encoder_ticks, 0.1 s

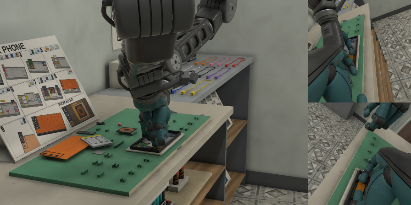R joints 3 50 -81 120 26 -36 -19, 91 -56 20, -5 0 -100, -2 100 0, 8, tips 18 30 107, 18 62 108, 6 44 65, -10 42 58. L joints -45 48 -44 133 12 -36 -15, 30 74 77, -14 -5 -99, -34 94 0, 25, tips 16 -19 106, 16 -75 108, 6 -43 75, -10 -40 66. Torso joints 534. Base. Camera -336 1023 419, 37 -90 -24, -93 -38 -1
2082,2617,1132,3415,2343,1641,1831,8,18,30,107,18,62,108,6,44,65,-10,42,58,1534,2599,1551,3564,2181,1635,1874,25,16,-19,106,16,-75,108,6,-43,75,-10,-40,66,534,0,0,2048

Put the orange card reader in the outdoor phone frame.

2083,2616,1131,3413,2343,1641,1829,0,17,32,105,19,57,107,6,44,65,-10,42,57,1534,2599,1551,3564,2181,1635,1874,22,16,-21,106,17,-72,107,6,-43,73,-10,-40,65,534,0,0,2048
